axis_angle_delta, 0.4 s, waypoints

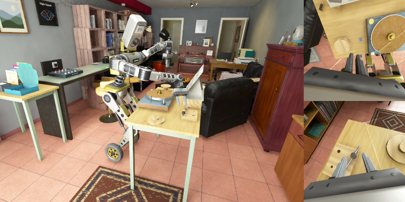R 599 -175 102, 37 -50 -79, -77 -63 4, 46. L 320 269 299, 0 1 -100, -31 -95 -1, 9. Base. Camera 837 -1321 581, -36 85 -37, 92 40 2

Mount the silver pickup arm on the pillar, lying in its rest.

right position: 2.0 -1.5 -0.6; rotation: 0.00 0.01 -1.00 8.8
left position: 0.0 0.0 0.0; rotation: -0.73 0.69 -0.02 0.5; gripper: 0.9
base: 0.0 0.0 0.0
